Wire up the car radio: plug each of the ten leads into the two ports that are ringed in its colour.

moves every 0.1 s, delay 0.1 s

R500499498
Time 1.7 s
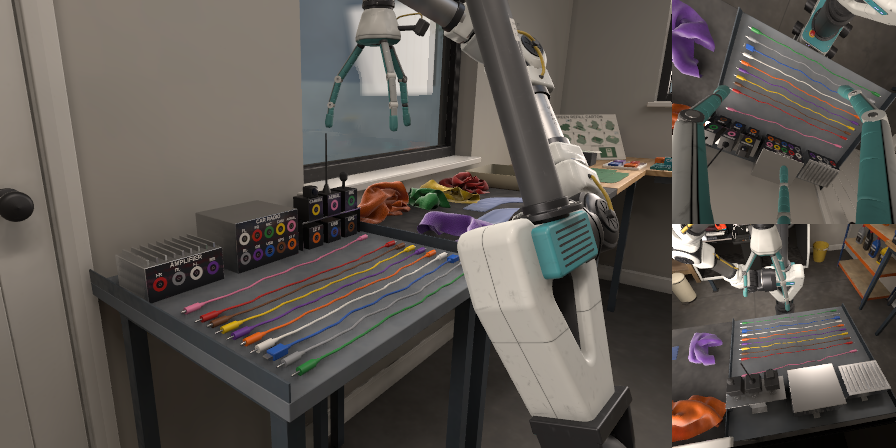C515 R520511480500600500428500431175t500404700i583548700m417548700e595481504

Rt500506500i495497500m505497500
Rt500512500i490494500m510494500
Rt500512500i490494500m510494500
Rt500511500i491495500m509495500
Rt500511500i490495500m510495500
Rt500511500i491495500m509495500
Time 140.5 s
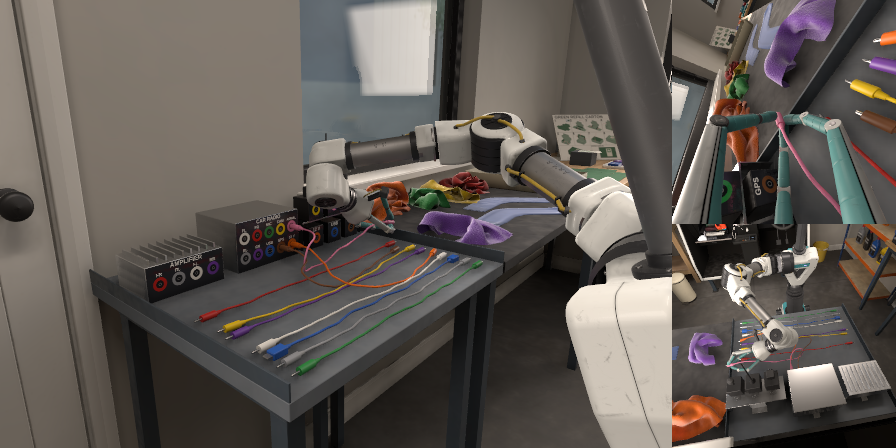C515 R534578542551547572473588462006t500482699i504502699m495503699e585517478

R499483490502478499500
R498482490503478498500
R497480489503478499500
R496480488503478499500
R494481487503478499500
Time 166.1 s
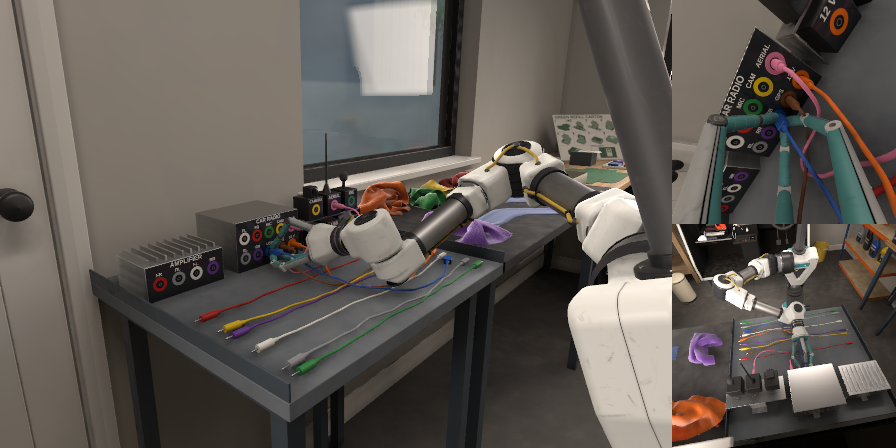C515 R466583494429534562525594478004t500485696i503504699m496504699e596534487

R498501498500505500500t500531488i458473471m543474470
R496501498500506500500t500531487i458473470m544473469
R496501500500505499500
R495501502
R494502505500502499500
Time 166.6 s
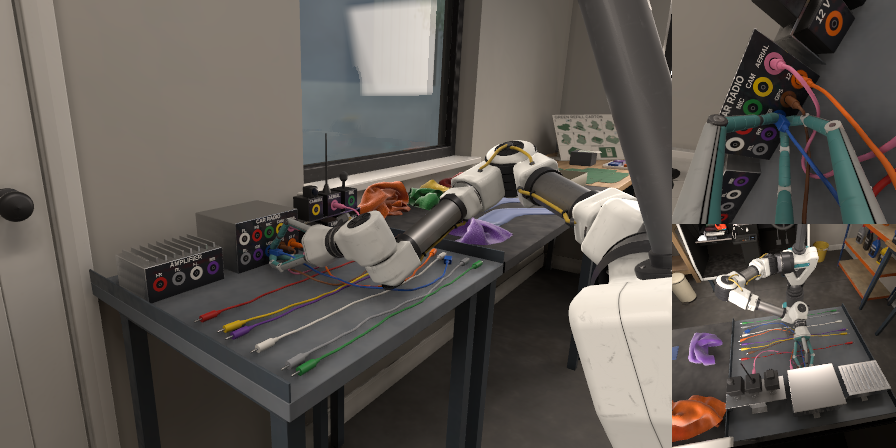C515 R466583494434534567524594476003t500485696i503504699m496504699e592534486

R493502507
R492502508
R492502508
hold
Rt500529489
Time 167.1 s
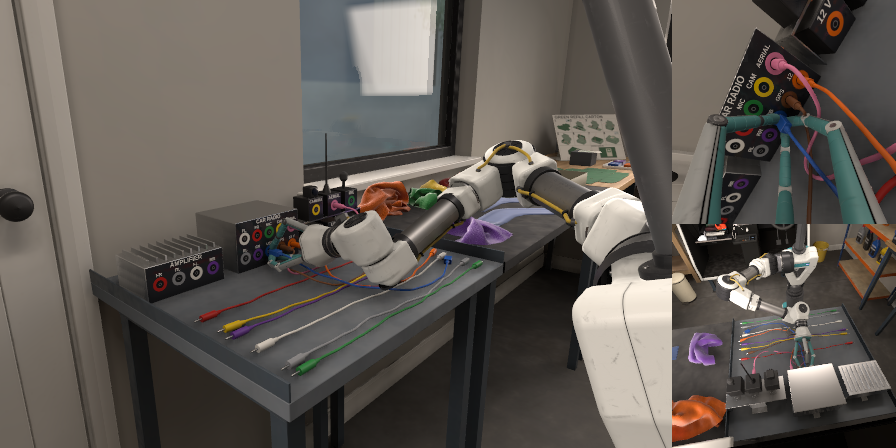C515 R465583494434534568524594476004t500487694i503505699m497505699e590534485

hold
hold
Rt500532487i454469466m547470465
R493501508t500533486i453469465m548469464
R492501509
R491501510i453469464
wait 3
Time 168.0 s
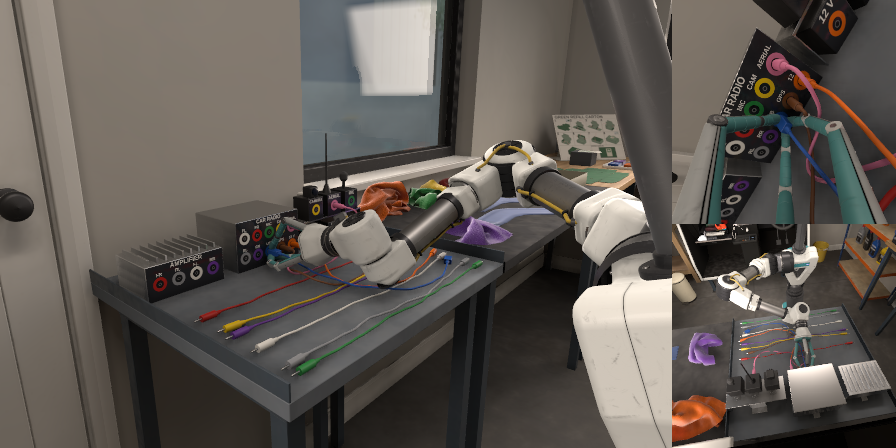C515 R465583495434534568524594476004t500488694i503506699m497506699e590534485

R497501503t500529489i456470469m545470468
R501500499t500526490i459472471m542472470
R502499498t500525491i461473473m540473472
R503499497t500525492i462474475m539475474e502498500
Rt500524492i463475476m538476475
Ri464476476
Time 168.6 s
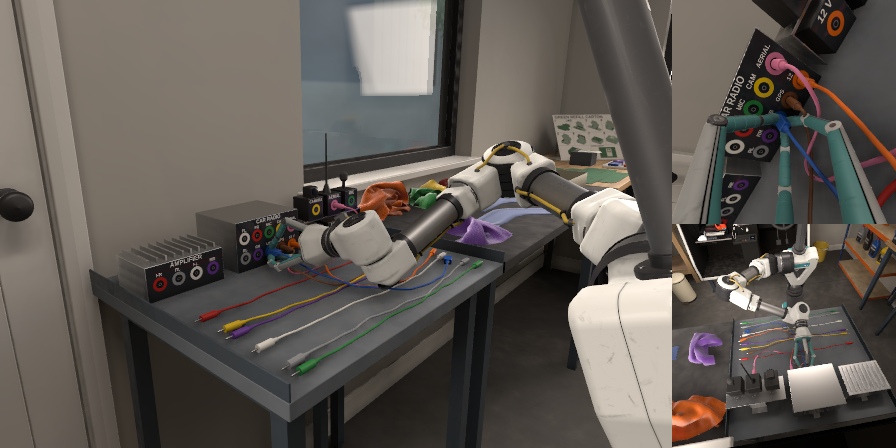C515 R465583494435534568524594476004t500486696i503505699m496504699e590533485

Rt500524491i464476477m537477476
Ri465477477
Rt500524492m536477477
Rt500523492i466477478m536478477
Rt500517496i477484486m525484485
Rt500503501i498496496m503497496
Rt500494503i514505500m487506499
Rt500493503i517506501m486506500
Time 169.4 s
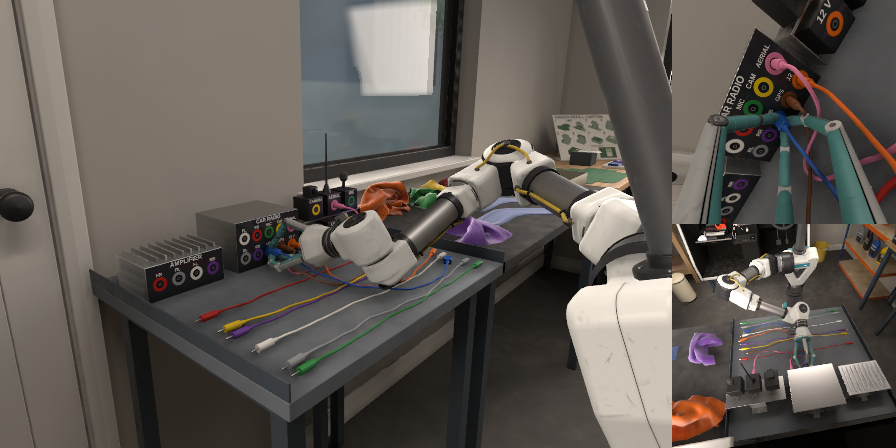C515 R465583494435534568524594476005t500485697i503505699m495504699e591533485

Rt500493503i518506502m485506501
Rt500493503i514505501m493503501
Rt500492502m498501500
R499498501t500492502i507503500m501500500
R499494501t500491502i505503501
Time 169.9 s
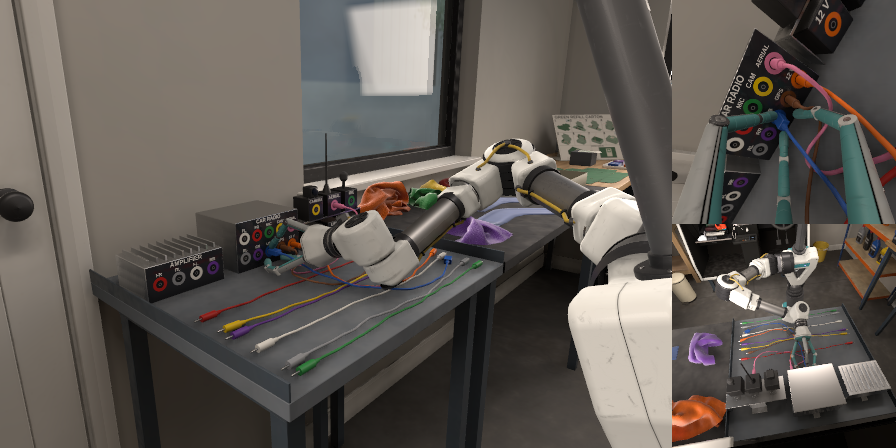C515 R466583493435534568524594476031t500482699i521511699m480511699e591533485

R499491501t500491502i504503501
R499491501t500490502i503502501
Ri501500501
Rt500490502
Ri499497500
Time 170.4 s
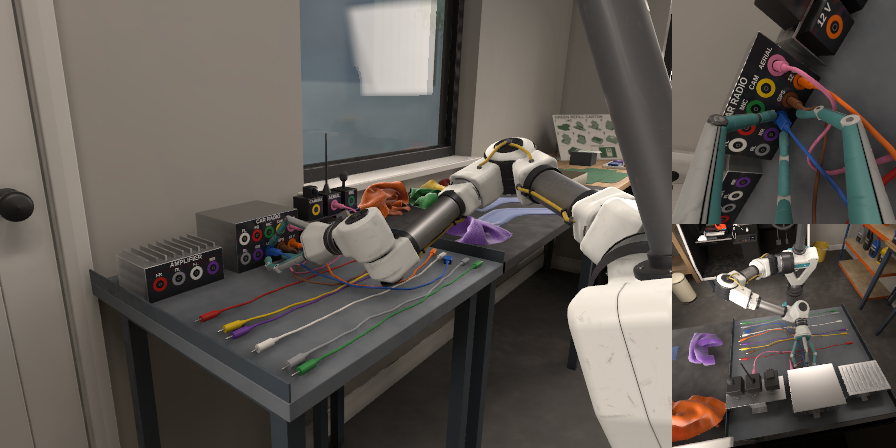C515 R466582493435534567524594476034t500480699i523515700m481511699e591532485

Rt500490503i499497500
R499494500t500489503i498496500
R502485496500498500500i498496500
R504474492500495500500i498495499
R506469487500490500500i498495499
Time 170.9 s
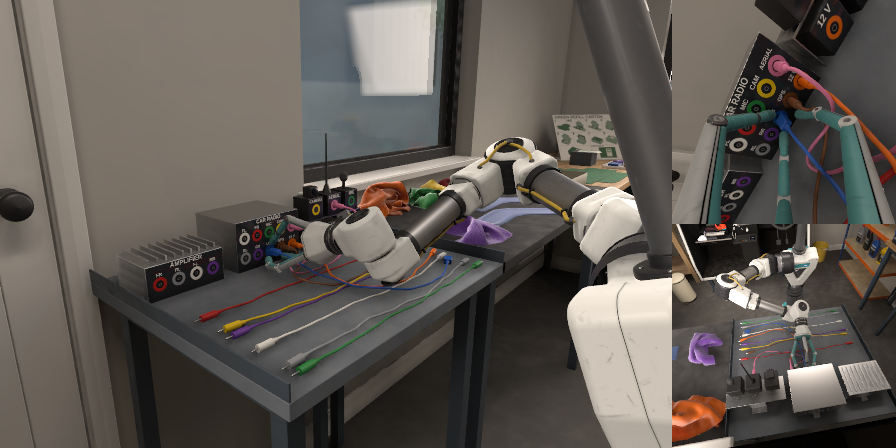C515 R467581493434535567524594476034t500478700i521514700m481511699e592532485

R507470482501484500500i498493499
R508475478501480500500t500506498
R507479474500479500500t500508498i499501500e541498503
R505483471500478500500t500508498i500502500e537498501
R504485469500478500500i500502500e534502501
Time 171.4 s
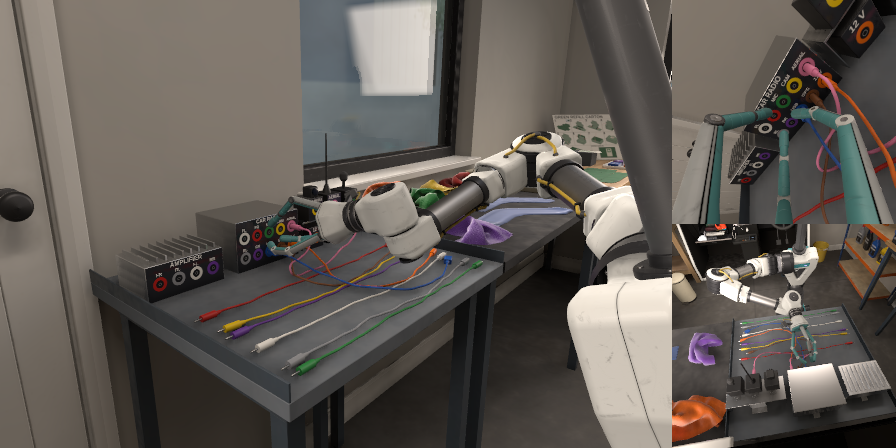C515 R469569484420534549530594483032t500476700i518509700m481511699e609528486

R503490469500478499500e530505501
R502493469499479499500e526506501
R501494468500479499500e521501499
R500496469500480499500e517500499
R500496478500485499500e509495498
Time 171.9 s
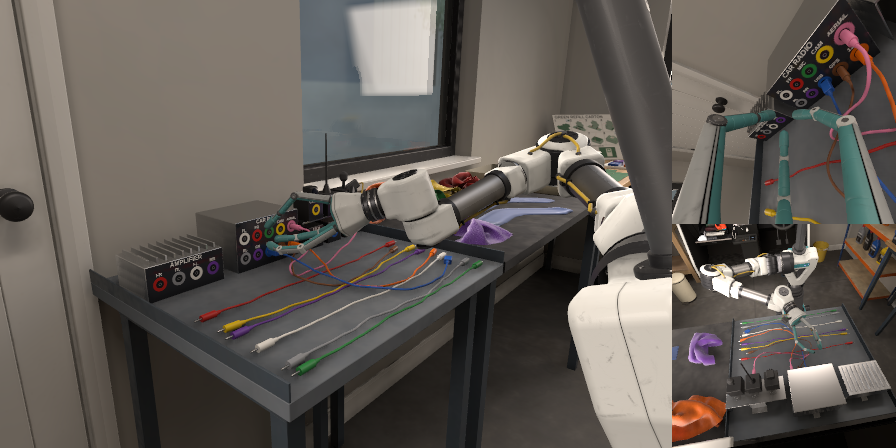C515 R469566469409535521535594493031t500478699i519511700m481511699e620528486

Re505493498
R499499496t500501500i499500500e502487497
R500499490500495499500t500505500i496498500m504498500
R499499481500488498500
R498501473500482496500m504498500
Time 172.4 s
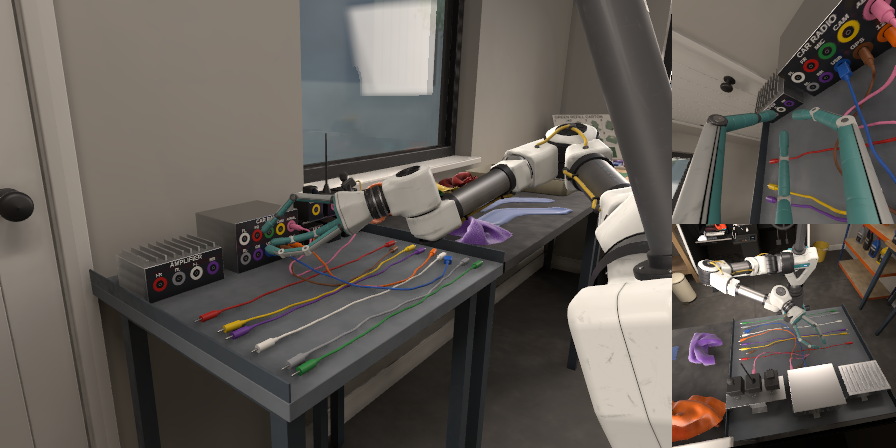C515 R469565463407536511536593497028t500480699i518510700m482511699e621524485

R498502469500479495500t500504499i494497498m505497499
R497502468501479493500t500500501i499500500m501499500
R496503468501479492500t500499500i501500500
R496504469502479491500
R495503470502480491500
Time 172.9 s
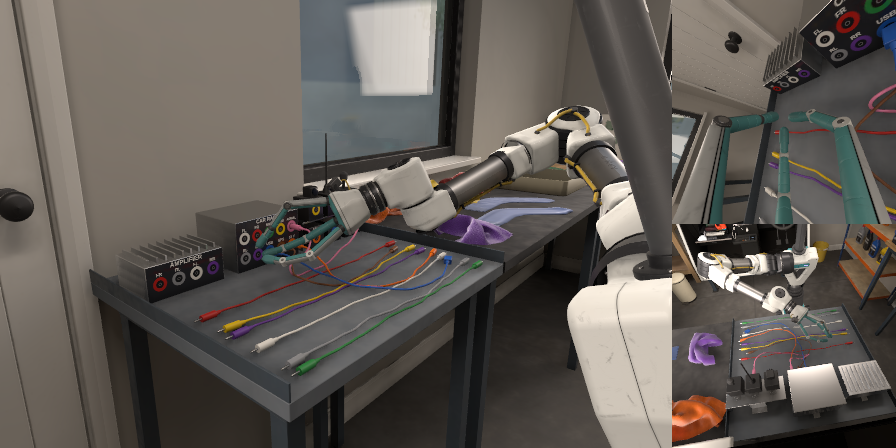C515 R468568448412545482544589510020t500483700i514508699m486508699e617511480

R495503474503482490500e470464480
R496503478504485490500e472477486
R498507483504488490500e475486490
R499507484504489491500e477491492
R498505484504489491500e477492492
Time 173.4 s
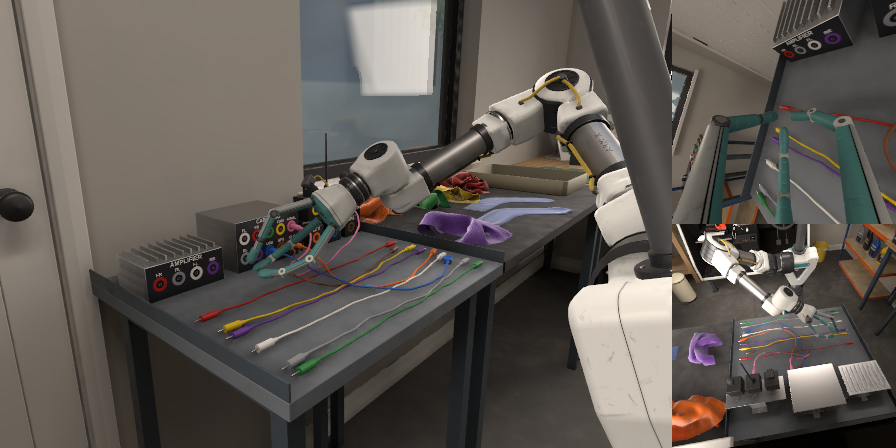C515 R467570438425556466551583524021t500483699i515508699m486508699e607500473

R497504484505489491500e475492491
R496504485506490491500e473493490
R496504484506490490500e472495491
R496504485507490490500e471497491
R496504486507490490500e471498491
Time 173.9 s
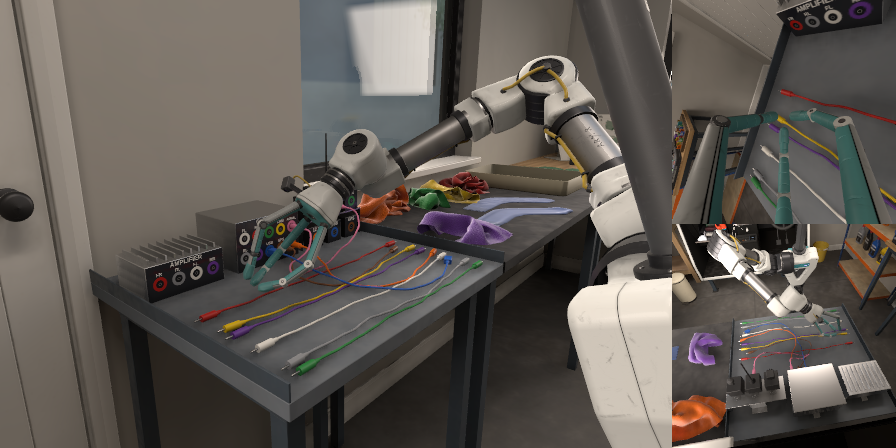C515 R467574431439568459556573538021t500483699i515508699m486508699e597495468

R497505487508491491500e473499491
R497505487507492491500e473500491
R498504489506493493500e478502494
Re487502497
R500500496502498498500
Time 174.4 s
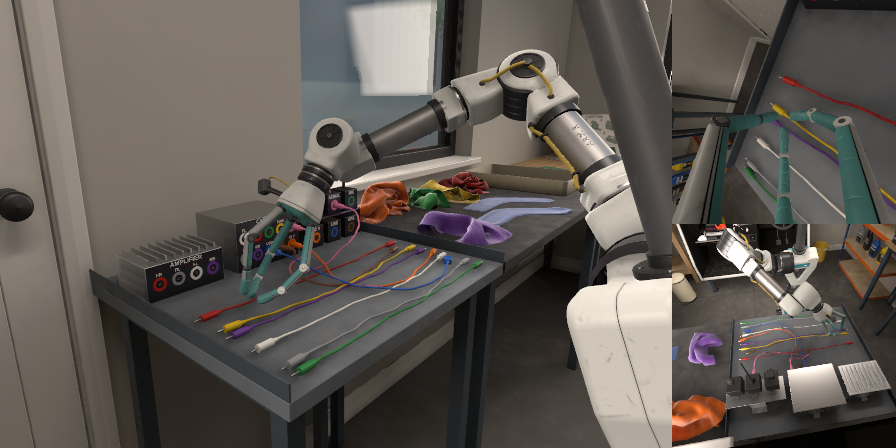C515 R466577426455580460560560553021t500483699i515508699m486508699e586493463

R500499498
hold
hold
R492501491e490513507
R484505483500499500500e480520508
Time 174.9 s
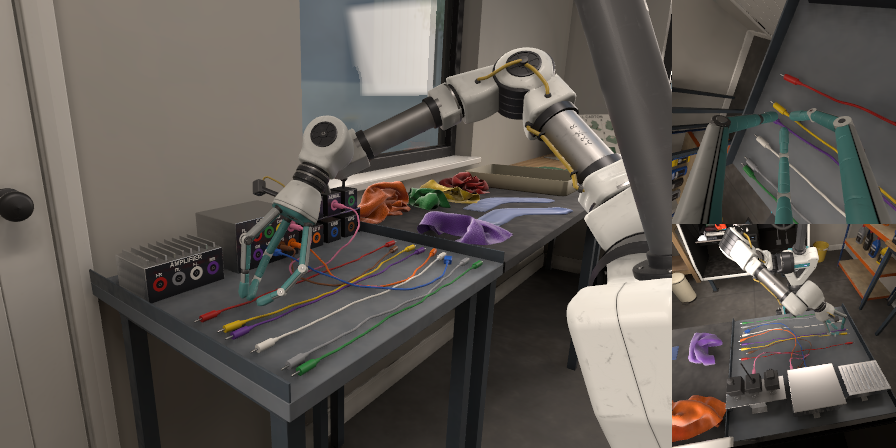C515 R466577425457581461560558555021t500483699i515508699m486508699e584493462

R480510479e476524509
R482514481500499500500e477524508
R490514487e484522509
R496514493e490519509
R499513498e494517509
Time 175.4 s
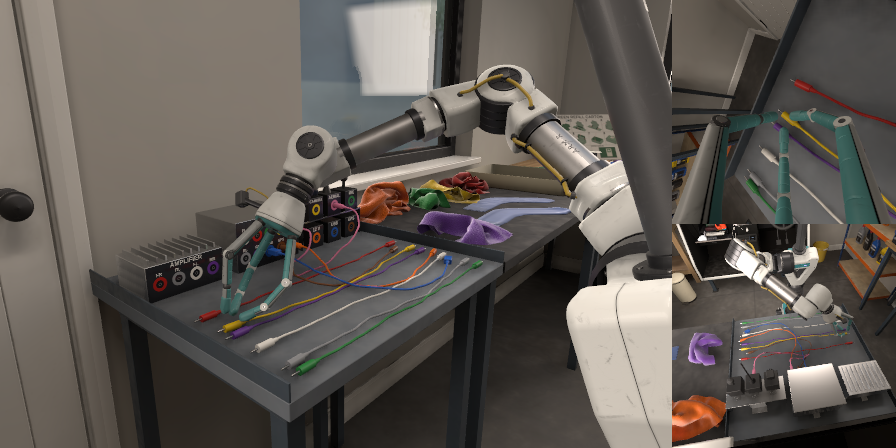C515 R459583418458581460559558556021t500483699i515508699m486508699e576502466

R500511499e497515509
R500510498e496515508
R500508498m496503502e499514509
R501504498e498511506
Ri501503501e498508504
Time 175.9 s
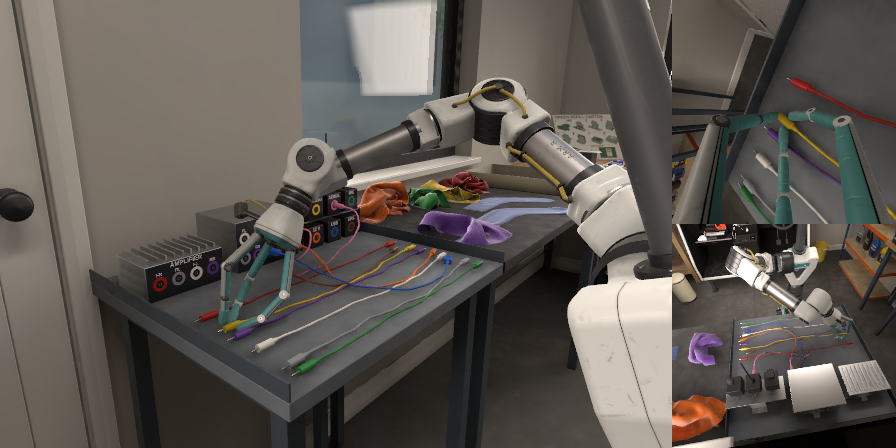C515 R459586418457581460559559556018t500483699i514506698m487506698e575506468

Ri501504502m497504502
Rt500504500i497501501m503501501
hold
Rt500504500i496501501m503501501
Rt500499500i500503501m499503501
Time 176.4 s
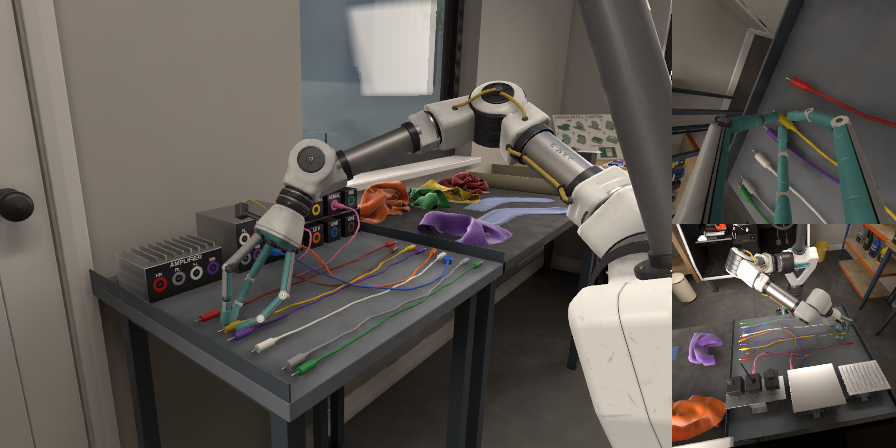C515 R459586418457581460559559556013t500486699i512504699m489504699e575506468

Rt500502499i497501499m503501499
hold
hold
Rm502501500
hold
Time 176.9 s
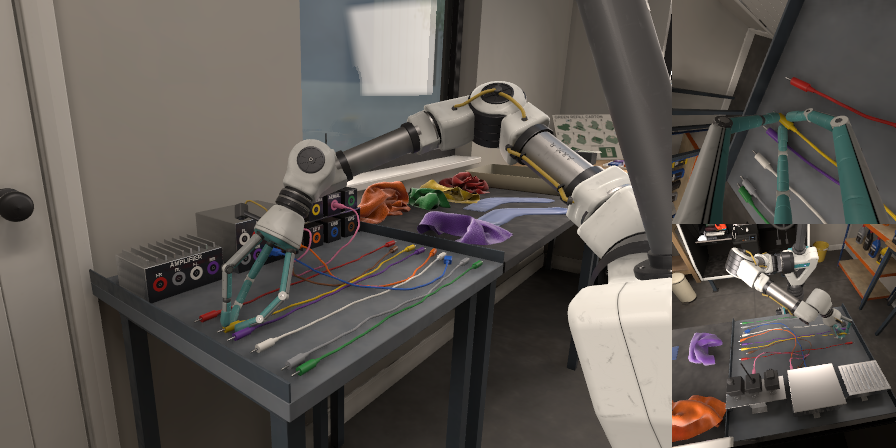C515 R459587418457581460559559556012t500486699i512504698m490504698e575506468

hold
R499481496501498499500e499502501
R495463492501497499500
R481456479502495498500
R471469467503494497500
R470495467503494497500
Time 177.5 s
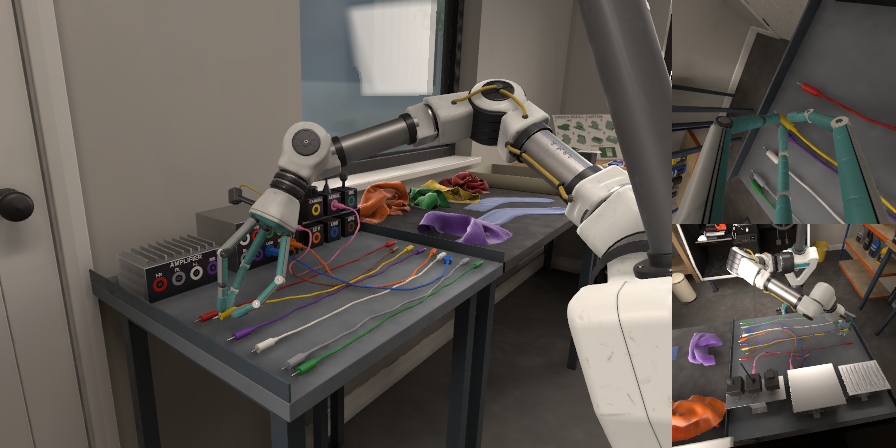C515 R457578416459582460558557558012t500487699i511505698m489505699e573504466

R478514476502495498500
R490516489
hold
hold
Ri498500500
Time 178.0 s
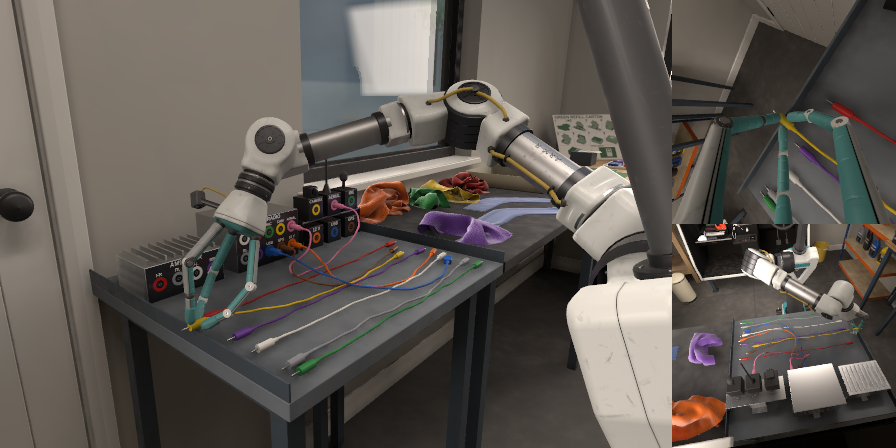C515 R449579407464584459556554563012t500487698i511505698m489505699e561506460

hold
hold
R502504500495500505500m502500500
R504507503489500510500i499500500m501500500
R506510505484500514500t500499500i501500500m499500500e526544542
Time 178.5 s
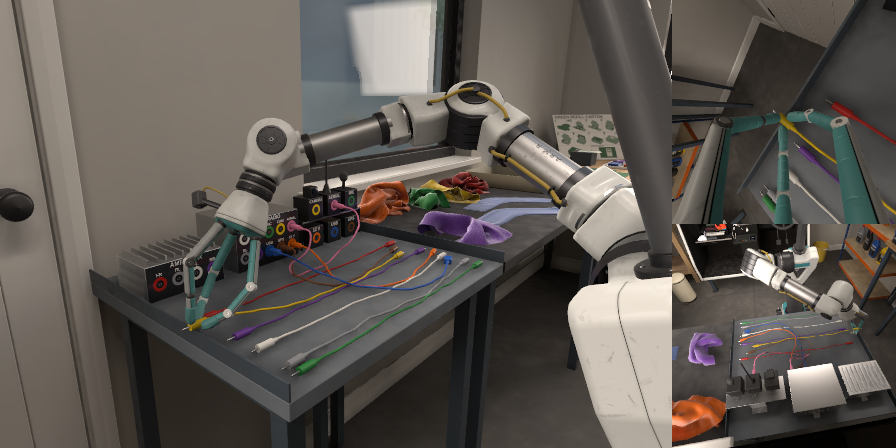C515 R449580407462582457554558562012t500487698i512505699m489505699e564510464

R506511505482500515500t500499500i501501500m499501500
R505511504482500515500i501501500m499501500
R504510503483500515500t500502499i501501500m499501500
R502508502489500510500t500504499
R501505500494500505500t500505499
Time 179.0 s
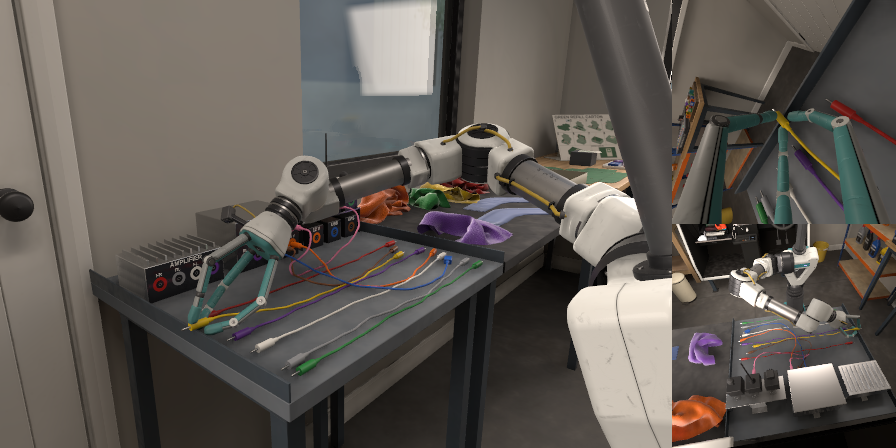C515 R450582408446558439538581544019t500480700i513506699m488506699e575532480

Rt500508498
Rt500502500i498500501m502501501
R500502499500500500500t500501500i496499501m504499501
Rt500500499
Rt500501499i495498500m505497500
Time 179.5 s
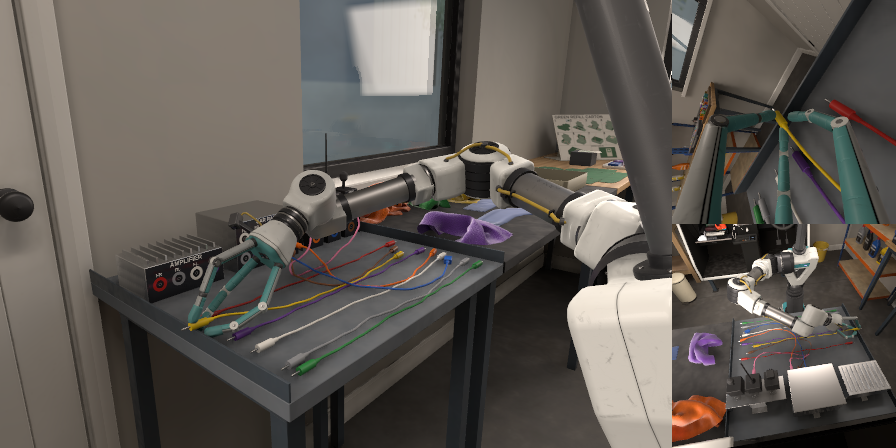C515 R450582408445555437536584541019t500479700i512506700m489506700e576534480

Ri495497500m505497500
Rt500501500i495497500m505497500
Ri495497500m504498500
Rt500504499i495498498m505498498
Rt500508497i491496495m509495495
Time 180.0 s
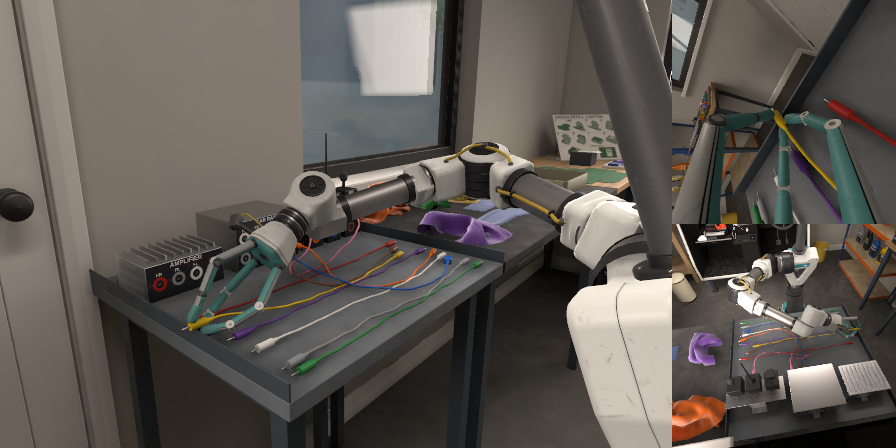C515 R450583408445555437536584541010t500477700i505503700m495502700e576534481

hold
Rt500509498i491495496m509495496
R501499499499500501500
R501499499498500503500
R501496500496500504500i491496497
